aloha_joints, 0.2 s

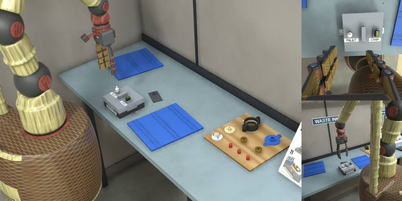R joints -9 -12 37 115 0 40 20, 413 63 194, 0 0 -100, -20 -98 0, 60. Torso joints 248. Base. Camera -620 -1279 1171, 56 60 -57, 68 -73 -9
[-0.157, -0.204, 0.640, 2.008, 0.007, 0.694, 0.357, 0.46, 0.248, 0.000, 0.000, 0.000]

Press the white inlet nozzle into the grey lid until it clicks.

done
